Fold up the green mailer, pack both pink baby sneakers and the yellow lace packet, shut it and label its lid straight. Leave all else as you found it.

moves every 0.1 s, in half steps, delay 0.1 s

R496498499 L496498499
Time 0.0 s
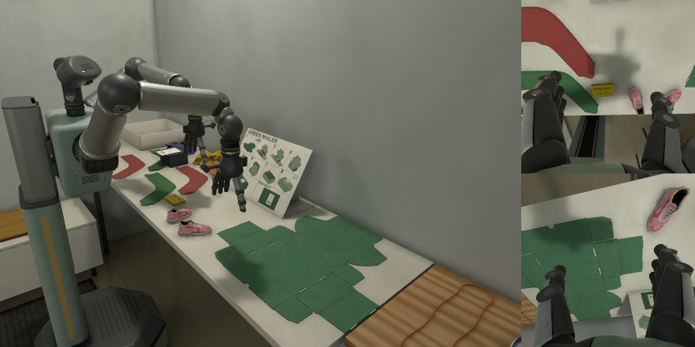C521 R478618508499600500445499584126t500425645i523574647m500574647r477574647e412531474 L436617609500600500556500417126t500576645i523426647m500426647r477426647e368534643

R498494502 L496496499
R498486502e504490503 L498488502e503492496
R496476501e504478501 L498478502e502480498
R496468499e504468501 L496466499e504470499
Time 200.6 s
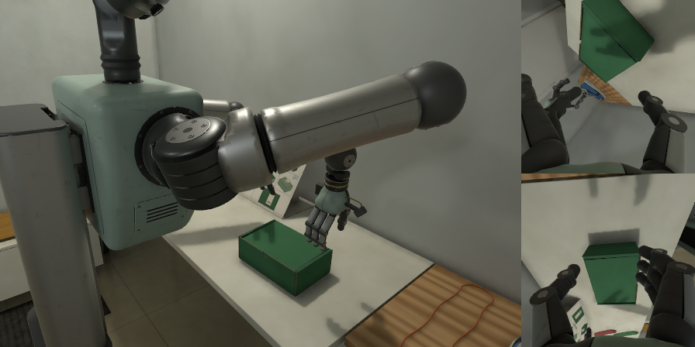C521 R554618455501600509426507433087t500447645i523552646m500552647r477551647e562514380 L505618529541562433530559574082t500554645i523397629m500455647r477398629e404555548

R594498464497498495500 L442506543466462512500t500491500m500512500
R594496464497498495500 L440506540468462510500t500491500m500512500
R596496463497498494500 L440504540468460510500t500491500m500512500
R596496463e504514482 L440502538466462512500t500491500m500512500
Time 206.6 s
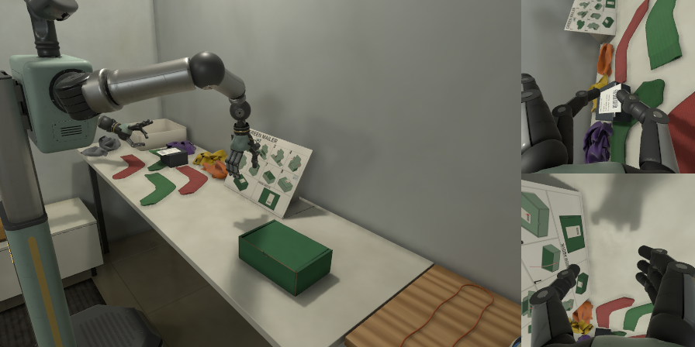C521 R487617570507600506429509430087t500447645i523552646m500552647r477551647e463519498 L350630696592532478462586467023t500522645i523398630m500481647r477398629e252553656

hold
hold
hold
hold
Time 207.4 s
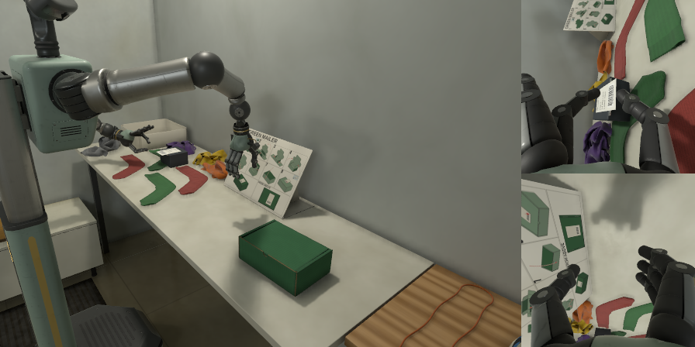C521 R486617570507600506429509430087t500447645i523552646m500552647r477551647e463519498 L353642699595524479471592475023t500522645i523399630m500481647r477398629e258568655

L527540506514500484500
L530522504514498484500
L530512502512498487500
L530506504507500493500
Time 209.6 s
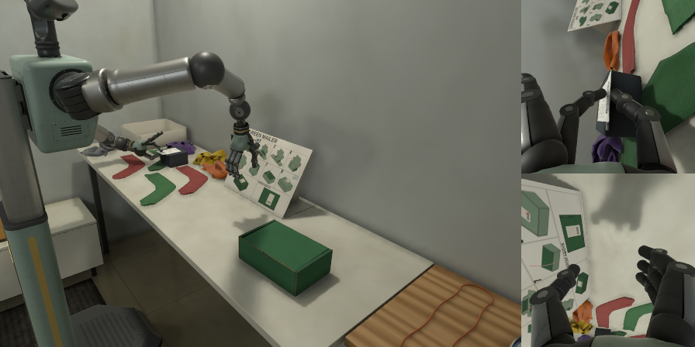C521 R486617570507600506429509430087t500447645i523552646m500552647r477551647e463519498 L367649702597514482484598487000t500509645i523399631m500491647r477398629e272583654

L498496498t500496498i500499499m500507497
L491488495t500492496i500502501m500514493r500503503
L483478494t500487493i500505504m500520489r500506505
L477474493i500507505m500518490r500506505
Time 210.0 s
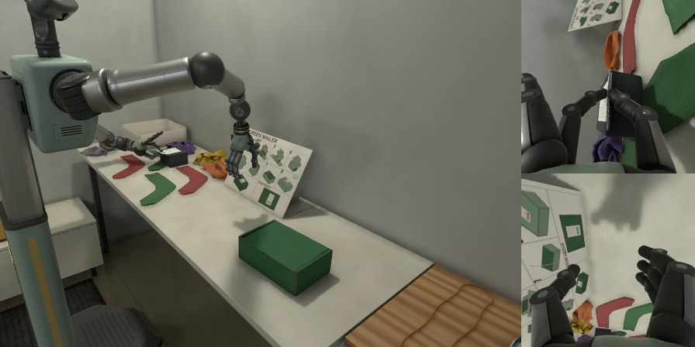C521 R487617570507600506429509430087t500447645i523552646m500552647r477551647e463519498 L366647702597514482484598487000t500508645i523402633m500493646r477399631e270581654

L477470493i500505504m500518491r500506505
L473462490i500503502r500506505
L469450490i500501501r500506505
L471444490500502498500r500506504
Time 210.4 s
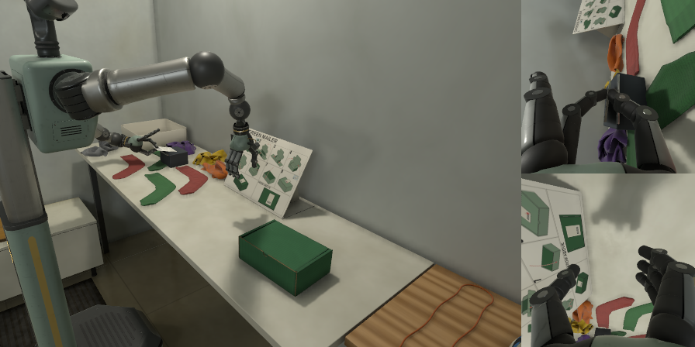C521 R486617570507600506429509430087t500447645i523552646m500552647r477551647e463519498 L361640701597514482484598487000t500507644i523410639m500494646r477406636e261574654

L477440491503502496500i500502501
L483440492505500497500
L489444494503500496500
L495464495i500503502r500497498
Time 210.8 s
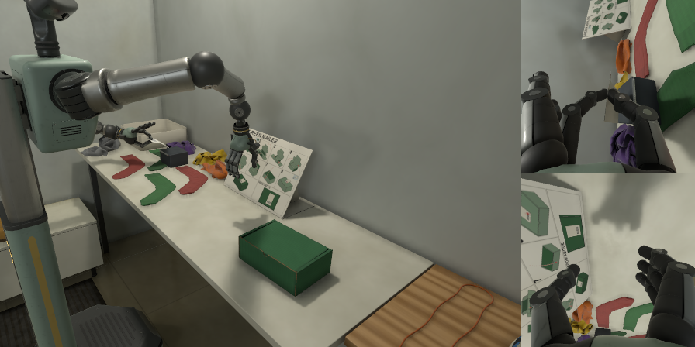C521 R486617570507600506429509430087t500447645i523552646m500552647r477551647e463519498 L356628700598512482485598489000t500507644i523412641m500494646r477415642e254565653

hold
L500496498
L500496498502500498500
Li500500499
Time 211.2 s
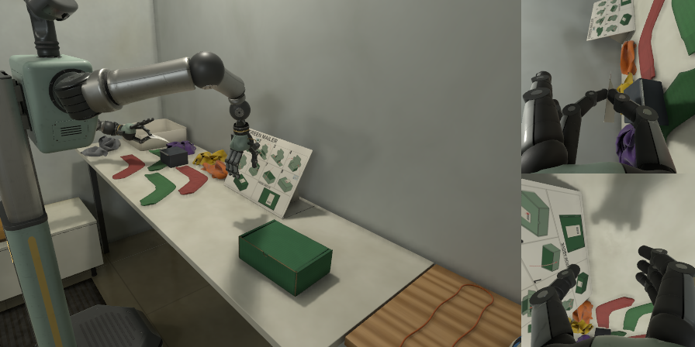C521 R486617570507600506429509430087t500447645i523552646m500552647r477551647e463519498 L356625700598511482486598489000t500507644i523415642m500494646r477415642e254565653

hold
Li500500499
Li500504502
L500498498i500506503
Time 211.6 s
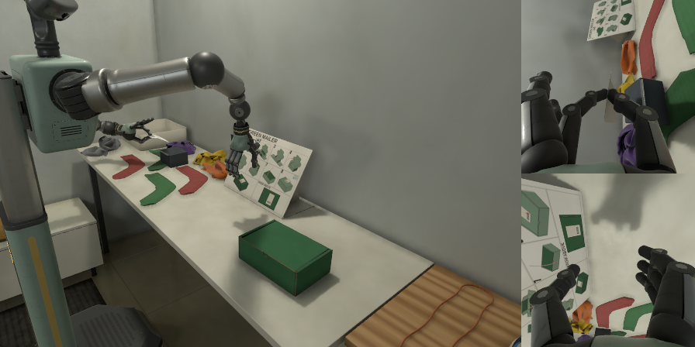C521 R486617570507600506429509430087t500447645i523552646m500552647r477551647e463519498 L356625700598511482487599489000t500507644i523415642m500494646r477414642e254565653

hold
hold
Li500503501
hold
hold
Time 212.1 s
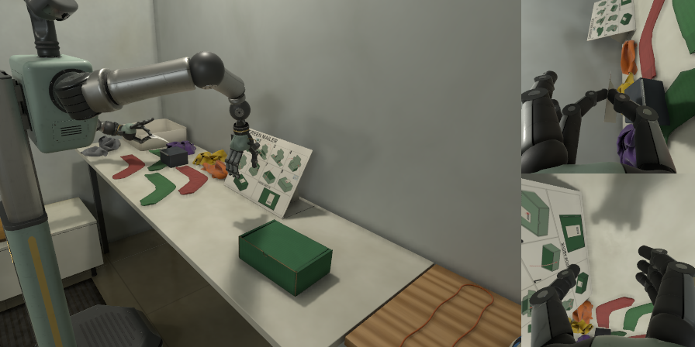C521 R486617570507600506429509430087t500447645i523552646m500552647r477551647e463519498 L356625700598511482487599489000t500507644i523422645m500494646r477414642e254565653

B500497500
B500490500
B500479500
B500468499
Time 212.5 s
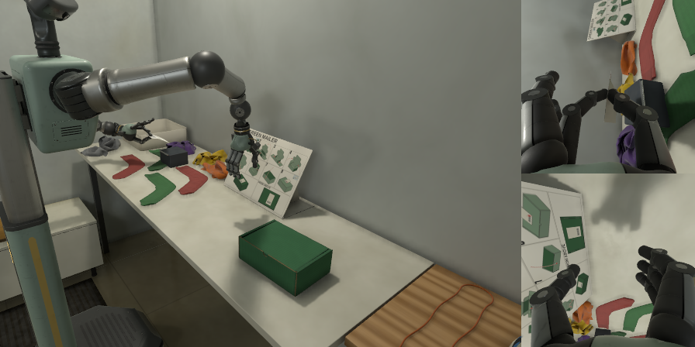C521 R488616568507600506429509430087t500447645i523552646m500552647r477551647e466519495 L358626697598511482487599489000t500507644i523423645m500494646r477414642e257565650

B500458498
B500449498
B500442499
B500439499
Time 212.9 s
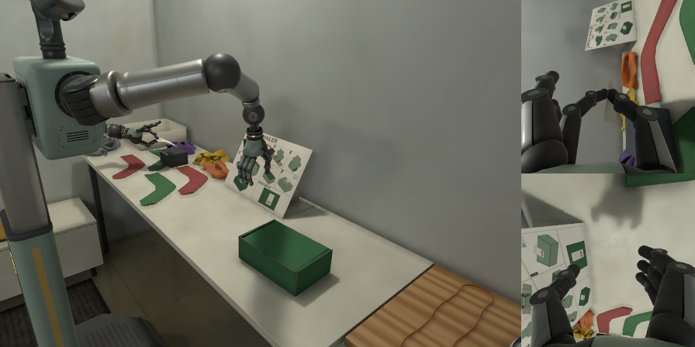C521 R503617549507600506429509431087t500447645i523552646m500552647r477551647e480519477 L374625679598511481487599489000t500507644i523423645m500494646r477414642e271565634

B499436498
B499435498
L498498498 B500435498
B500439498
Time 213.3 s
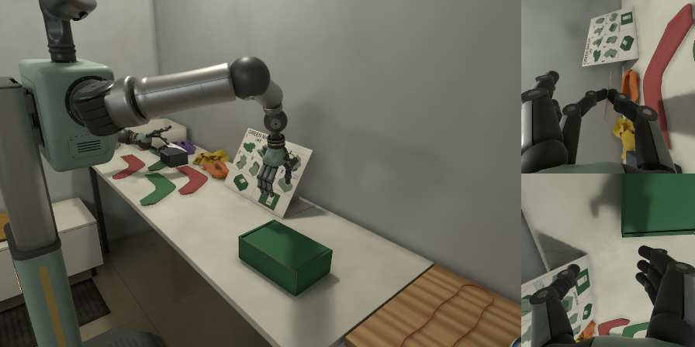C521 R521617526507600506428509431087t500447645i523552646m500552647r477551647e498519455 L392625657598511481487599489000t500507644i523423645m500494646r477414642e290565612

B500444498
B500450498
B500458499
B500468499
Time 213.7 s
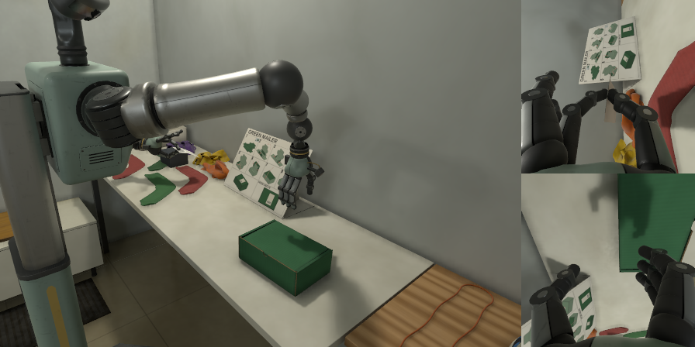C521 R537617508506600506428509431087t500447645i523552646m500552647r477551647e512519437 L408625639597511480486599490000t500507644i523423645m500494646r477414642e305565595

B500478499
B500489500
hold
hold
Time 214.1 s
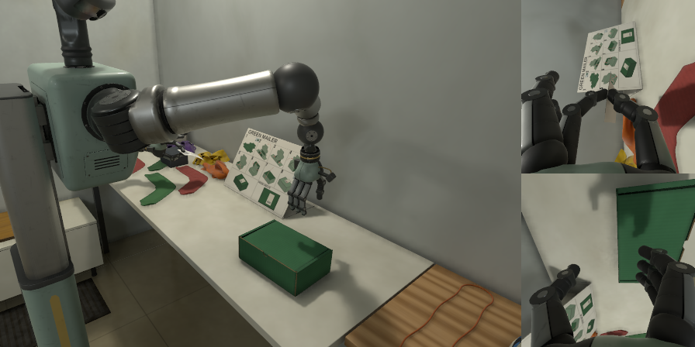C521 R540617503507600506428509431087t500447645i523552646m500552647r477551647e516519432 L412625634597511480486599490000t500507644i523423645m500494646r477414642e309565590

hold
hold
hold
hold
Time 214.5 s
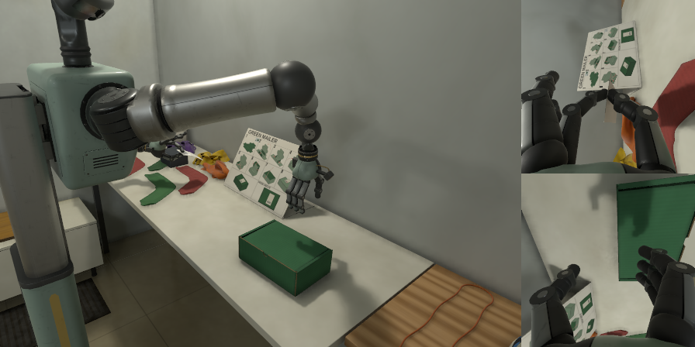C521 R540617504507600506428509431087t500447645i523552646m500552647r477551647e516519432 L412625635597511480487599489000t500507644i523423645m500494646r477414642e309565590

hold
hold
R498500498 L503498492
R501504496 L524498457
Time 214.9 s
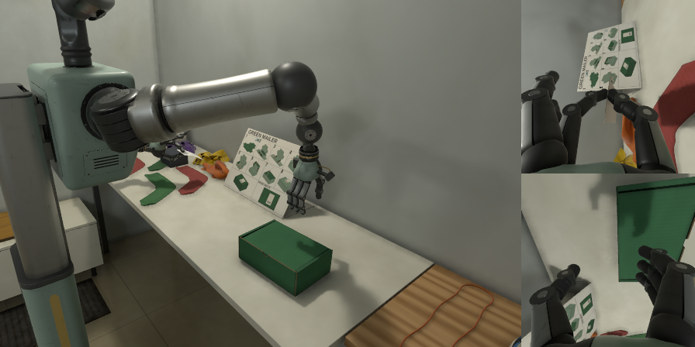C521 R540617503507600506428509431087t500447645i523552646m500552647r477551647e516519432 L412625635597511480487599489000t500507644i523423645m500494646r477414642e309565590

R505508495 L547498420
R507510493 L560498403502498500500
R505510493 L562498401
R503508494 L558500401500498498500
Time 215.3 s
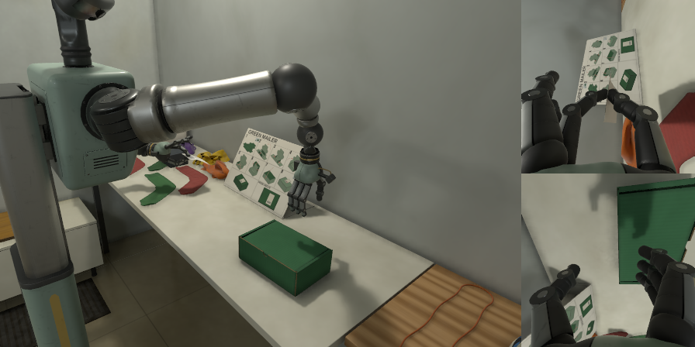C521 R541619503507600506428509431087t500447645i523552646m500552647r477551647e516520432 L424625616598511481487599490000t500507644i523423645m500494646r477414642e307563590

R503508494 L558498403
R503508494500502500500 L557498405
R503508496 L559498405
R505508497 L560500403502498500500
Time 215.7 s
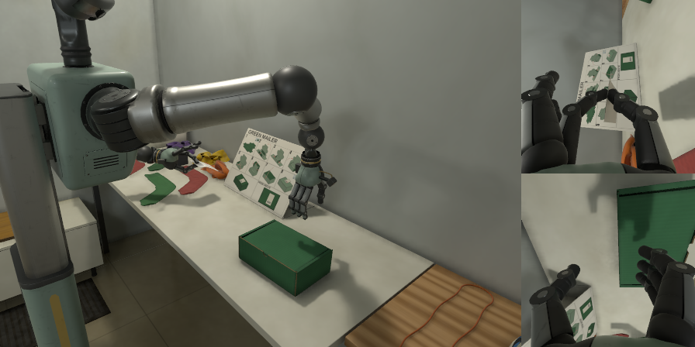C521 R542621502507600506427509432087t500447645i523552646m500552647r477551647e516521432 L437626595598510482488599490000t500507644i523423645m500494646r477414642e308568588

R505508497 L560498403
R501504496 L558500403
R498498498 L559498405500498500500e530558484
L557498407e535560483
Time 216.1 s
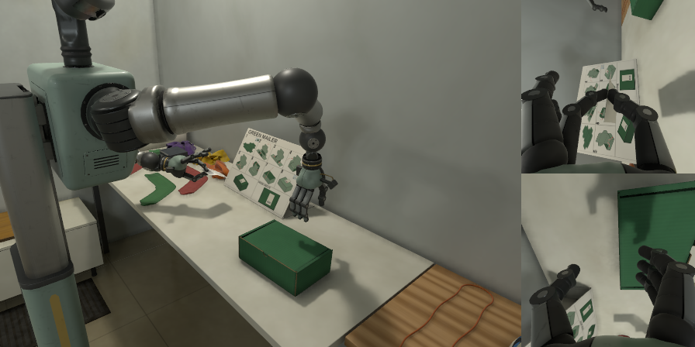C521 R542622502507600506427509432087t500447645i523552646m500552647r477551647e516522432 L451626574598510484488599490000t500507644i523423645m500494646r477414642e312580585

L557500409
L555500409500500498500
L557498409500498498500
L555500411
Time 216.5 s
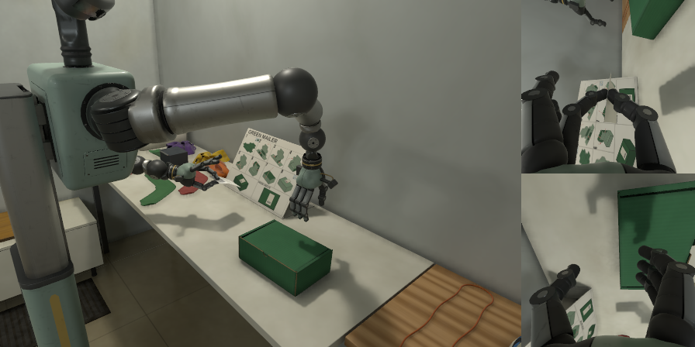C521 R543622502507600506427509432087t500447645i523552646m500552647r477551647e516522432 L463626554598510485489599490000t500507644i523423645m500494646r477414642e321595578

L555500409
L554500413500498500500
L557500411e561558452
L557500409
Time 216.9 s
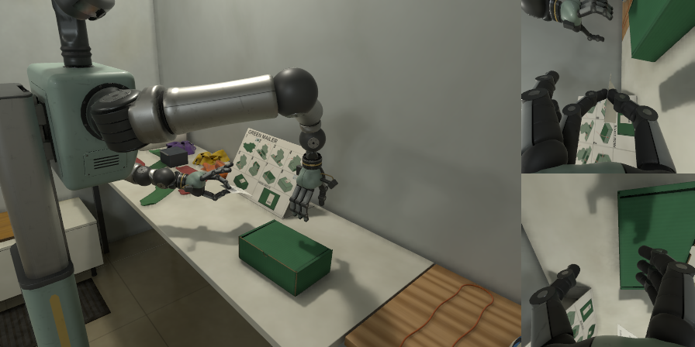C521 R543622502507600506427509432087t500447645i523552646m500552647r477551647e516522432 L476626534599509486489599490000t500507644i523423645m500494646r477413642e333609567

L555500411500498500500
L554500413
L555500411
L555500411502498498500
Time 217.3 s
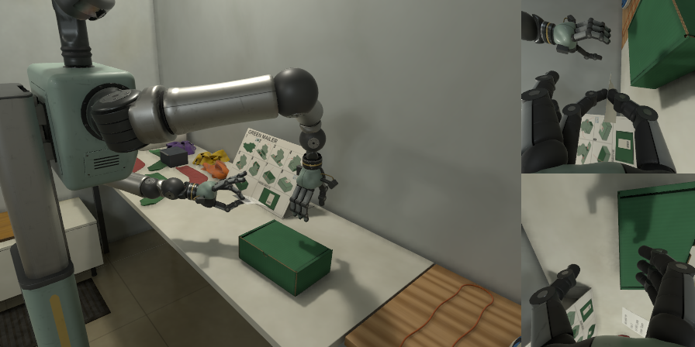C521 R543622502507600506427509432087t500447645i523552646m500552647r477551647e516522432 L489627514599509486489599490000t500507644i523423645m500494646r477413642e347619552

R496498499 L554500413
L554502415e569518435
L553502418e569512439
L547508434e560506446
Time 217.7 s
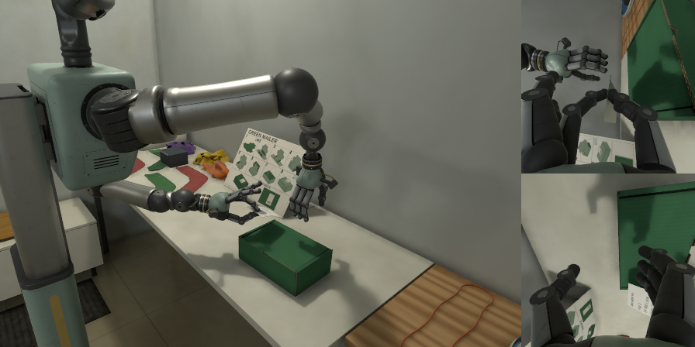C521 R543622502507600506427509432087t500447645i523552646m500552647r477551647e516522432 L501627495599509487490599491000t500507644i523423645m500494646r477413642e361624537

L546514446e555502451
L542518455e550498458
L540516457e550494460
L538514461e545492464
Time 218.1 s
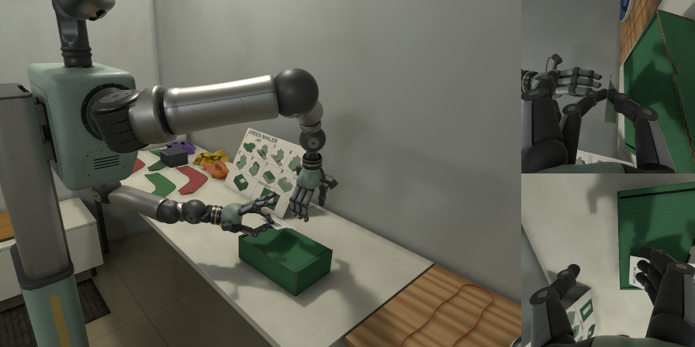C521 R543622502507600506427509432087t500447645i523552646m500552647r477551647e516522432 L512631484599509487490599491000t500507644i523423645m500494646r477413642e372623527

L529512468e538494471
L515506482
L503500494
hold
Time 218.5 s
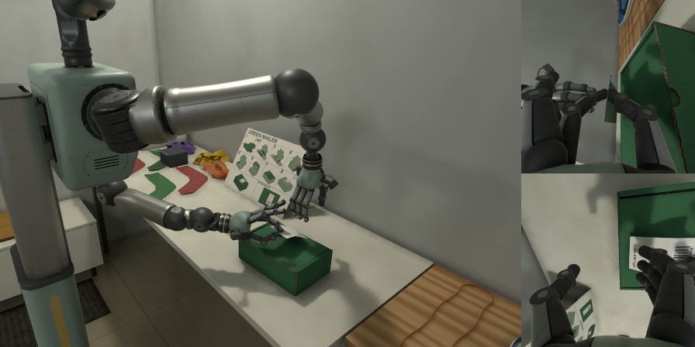C521 R543622502507600506427509432087t500447645i523552646m500552647r477551647e516522432 L516633479599509487490599491000t500507644i523423645m500494646r477413642e377623523

hold
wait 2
L498498502
R498496502 L497498504
hold
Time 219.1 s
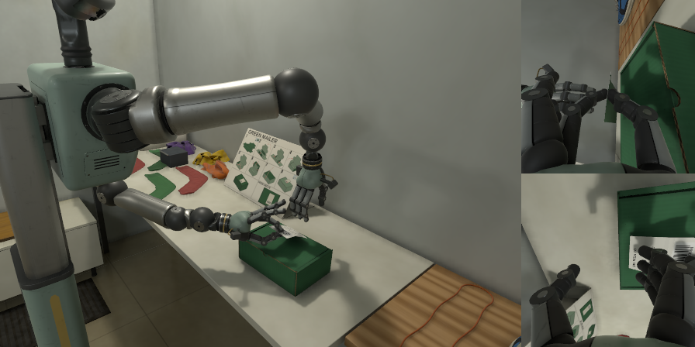C521 R543622502507600506427509432087t500447645i523552646m500552647r477551647e516522432 L516633480599509487490599491000t500507644i523423645m500494646r477413642e377623523

L496498501498498500500
hold
L498498500500500500500
R494510497 L500500498497500504500
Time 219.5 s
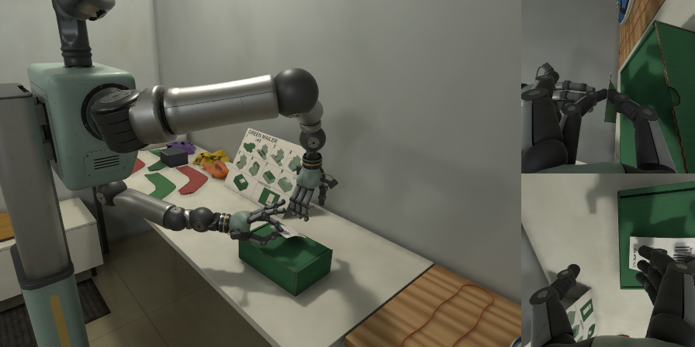C521 R543622502507600506427509432087t500447645i523552646m500552647r477551647e516522433 L516633480599509488490599490000t500507644i523423645m500494646r477413642e376623522

R489528490 L501506494493500507500
R484540486 L501508490491502509500
R484540486 L503508490491502509500
R487534490 L501504494490500511500
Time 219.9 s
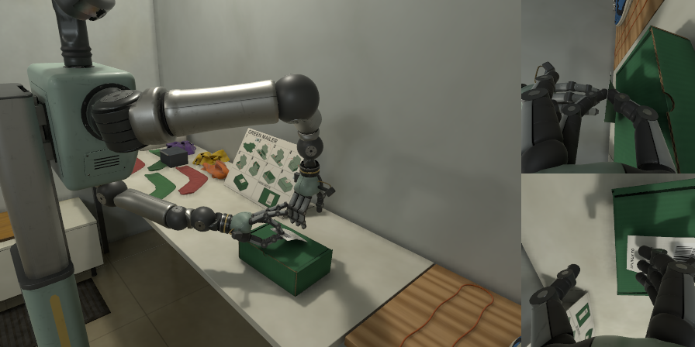C521 R540630500507600506427509432087t500447645i523552646m500552647r477551647e517526431 L517635478598514487484597485000t500507644i523423645m500494646r477413642e377622521

R489532490 L498502498490500513500
R489526492 L498500500488500513500
R491522495 L498498502486500512500
R494512497 L498498502488500513500
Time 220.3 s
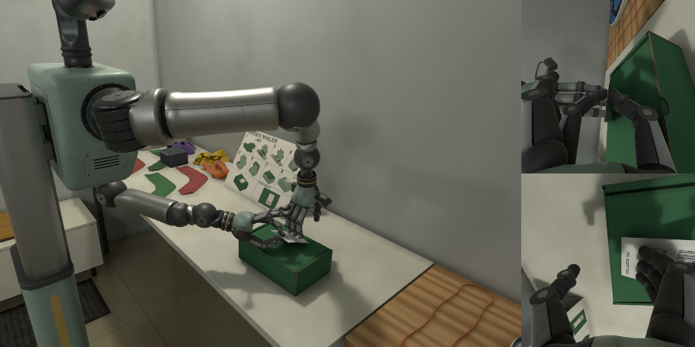C521 R539636498507600506427509432087t500447645i523552646m500552647r477551647e517529430 L517636478596523485474594476000t500507644i523423645m500494646r477413642e377622519

R498500500 L498500502490500511500
R498494502 L496500499493500507500
R498494502 L496498499
hold
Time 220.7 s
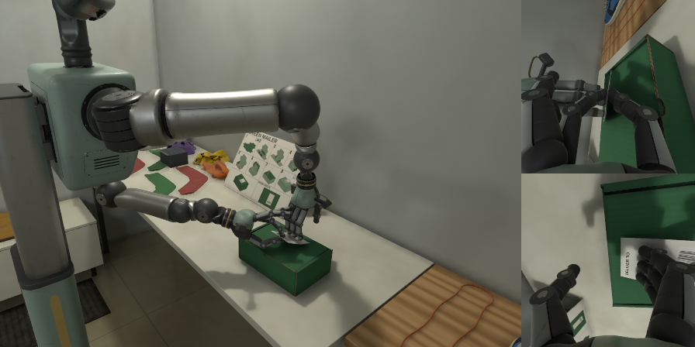C521 R539636498507600506427509432087t500447645i523552646m500552647r477551647e517529430 L517636478595527484469591471000t500507644i523423645m500494646r477413642e377622519

L498498502
hold
R498504500 Lt500494497m500509496r500499499
R496514499 L500498502t500499500m500501500r500499500
R496522499 Lt500501500m500499500
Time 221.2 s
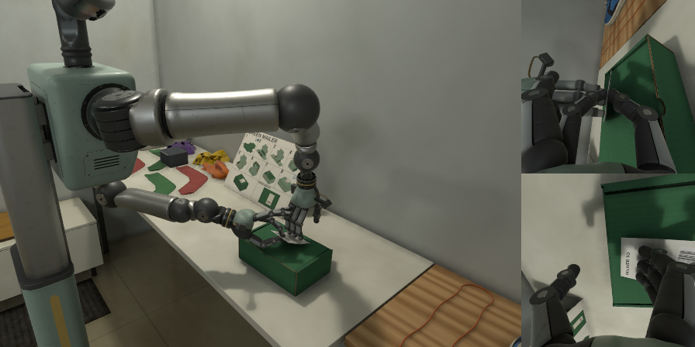C521 R539637498507600506427509432087t500447645i523552646m500552647r477551647e517530431 L517636478595527484469591471000t500507644i523423645m500494646r477414642e378622519

R498520500 L500496502t500501500r500499499
R498518500 L500496502t500501500m500499500
R498514500 L500496502t500502500i500498499m500499500
R496518499e501506510 L500498502t500506500i500497499m500495500r500497499
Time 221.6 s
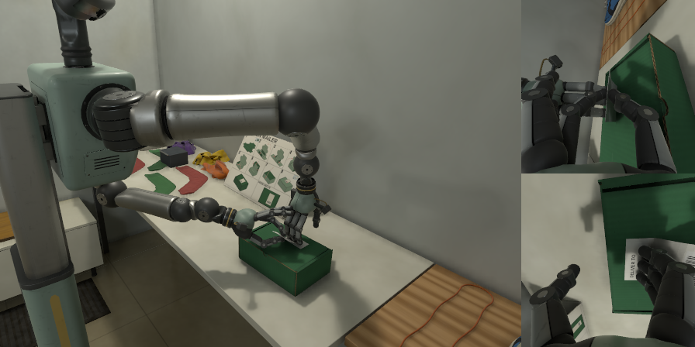C521 R539641498506600506427509432087t500447645i523552646m500552646r477552646e518532432 L518636478595527484469591472000t500508645i523423645m500492646r477414642e378622519

R496524499 Lt500510500i500488494m500492500r500491494e505500505
Lt500511500i500486492r500489492
Rr500500501 L498502500t500511500i500486492r500491493
R496520497i500501501 L495498495t500508500i500487491r500494495
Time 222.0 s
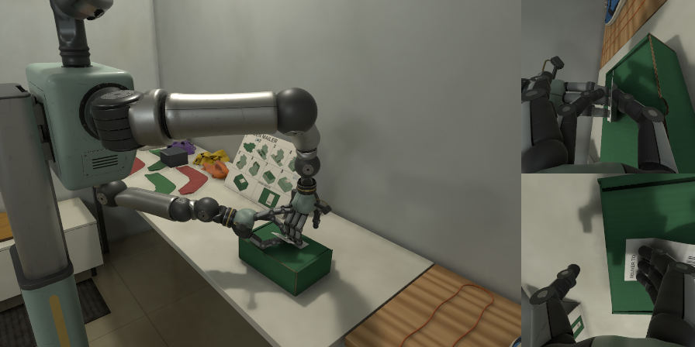C521 R539641498504600505427506432087t500447645i523552646m500552646r477552646e518532434 L518636478595527484469591472014t500517645i523411639m500485646r477407637e378622520

R496518497m500499501 L489498490i500490492
L489498490i500492494r500496497
L489496490t500501500r500495496
L486494486t500498500
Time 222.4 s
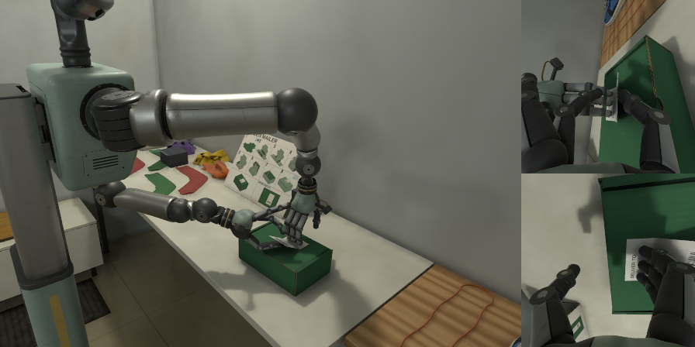C521 R539641498504600504427506432088t500447645i523552646m500553646r477553646e518532434 L516636477595527484469591472022t500524645i523399630m500484647r477404635e377623519

Rm500498501 L482494483500502498500t500495500r500496497
L476490481503502494500t500493499r500496496
Ri500498501m500495501 L474490482505500493500t500492499r500497497
Ri500496502r500495502 L478492485r500496497
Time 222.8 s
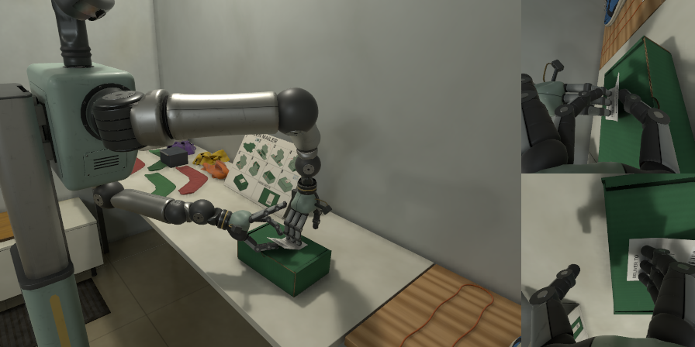C521 R539642498504600504427505432091t500447645i523556646m500556646r477556646e518532434 L513635475596525484471592474020t500522646i523398629m500484647r477400632e374623518

Ri500495502m500493502r500494502 L492498497t500497499r500497498
Ri500495501m500492501 L502500502500500500500t500499500r500497497
Ri500495501r500494501 L502500502r500499499
Ri500494501m500492501r500493501 Lr500499499
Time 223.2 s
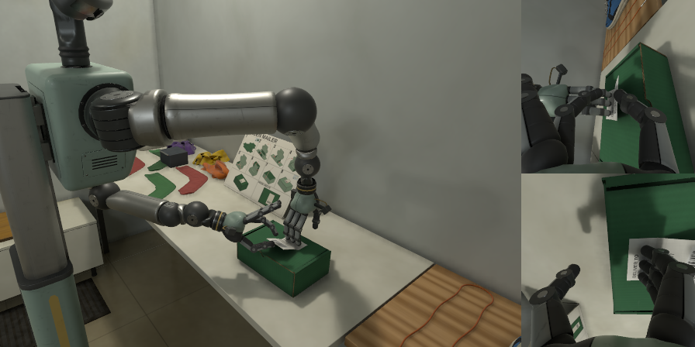C521 R538641498504600504427505432089t500447645i523554647m500554647r477555647e517532434 L511635474596524485473593474016t500518645i523398629m500484647r477399630e373623518

Rr500493501
Ri500494501r500493501
Rm500492501r500493501 L502500502
Ri500494501r500493501
Rr500492501
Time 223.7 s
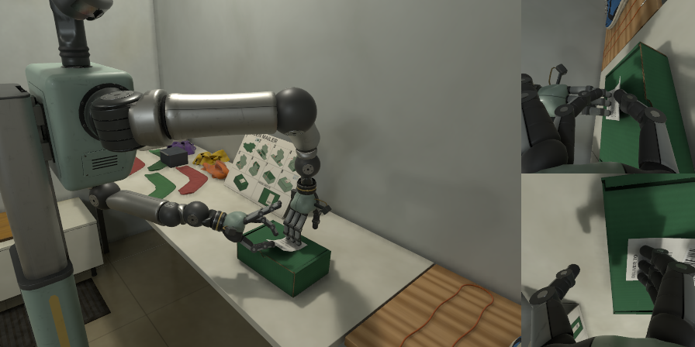C521 R538641498504600504427505432089t500447645i523553647m500553647r477554647e518532434 L511635474596524485473593474016t500518645i523398629m500484647r477399631e373623518

Ri500493501
Rm500492501r500492501
L498500500
Rr500492501 L493500495
Ri500493500m500492501r500491501 L485498488
L484498486
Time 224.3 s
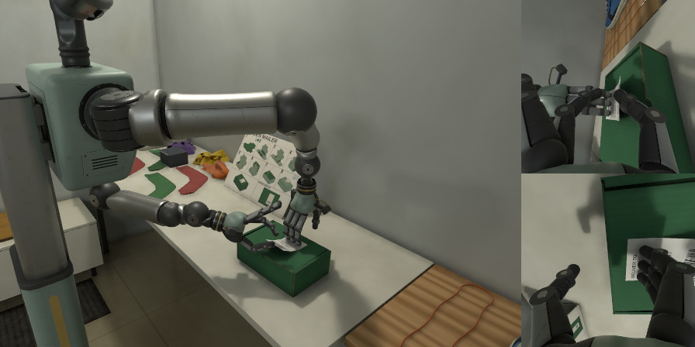C521 R538641498503600503427505432088t500447645i523553647m500553647r477553646e518532434 L510635473596524485473593474016t500518645i523398629m500484647r477399631e372623517

R503518505i500493500 L483498490
R509514509m500492501 L466492515502500498500
R516508516m500491501 L445482545505500497500
R519504521r500491501 L440478558503500494500
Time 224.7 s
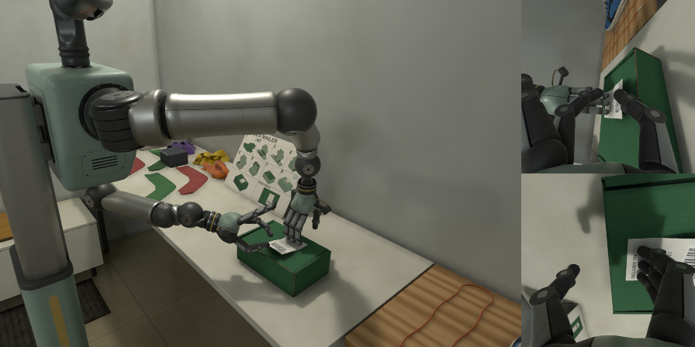C521 R539641498503600504427505432088t500447645i523549646m500553646r477553646e517532436 L504634474596524485473593476016t500518645i523398629m500484647r477399631e365625520

R514502516i500498501r500491501 L443478563503500496500e444500559
R493506493i500502501 L444478573e444496571
R470508470i500505500 L446476585
R461510460i500506500m500499501r500498501 L445476591
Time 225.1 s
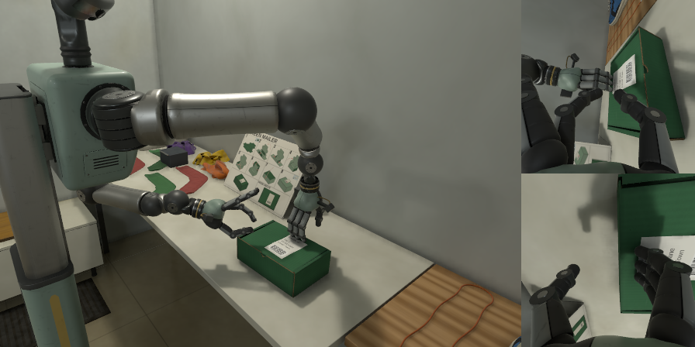C521 R540641500505600505427507432079t500447645i523546647m500544647r477544647e518532433 L492629489596522485475594477016t500518645i523398629m500484647r477399631e352624535

R462512465i500507499m500504500r500504500 L445476589
R464512467i500507500m500507500r500508500e499518460 L443476593
R466512467m500510500r500510500 L448478586e445464579
R466512467500500500500i500505500m500511500r500512500 L474490541e474476541
